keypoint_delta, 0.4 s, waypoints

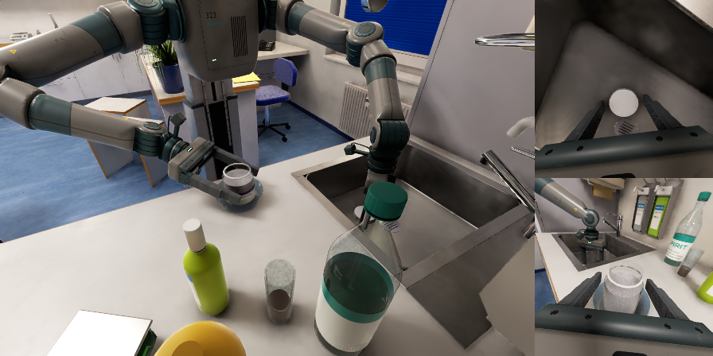R -60 364 469, 90 32 -30, -32 -1 -95, 102. L 286 539 541, 0 100 0, 42 0 91, 88. Camera 1326, -1 60 80, 100 2 0

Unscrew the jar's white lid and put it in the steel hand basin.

R448487519499500500499500500 L499432501501500500501500500
